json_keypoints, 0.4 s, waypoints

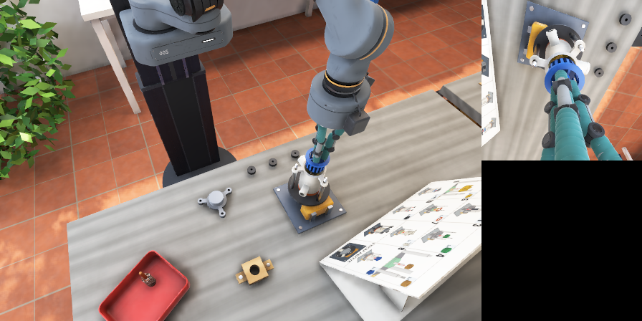R 594 212 1047, 0 -1 -100, -50 -86 1, 8. Base. Camera 894 -88 1581, -55 20 -81, 39 92 -4
{"arm": {"points": [593.7, 212.6, 1166.8, 600.7, 224.1, 1046.7, 586.4, 199.6, 1046.9]}, "base": [0.0, 0.0, 0.000]}

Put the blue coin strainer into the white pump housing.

{"arm": {"points": [592.9, 213.1, 1160.6, 598.1, 221.0, 1040.5, 587.9, 203.4, 1040.7]}, "base": [0.0, -0.1, 0.000]}
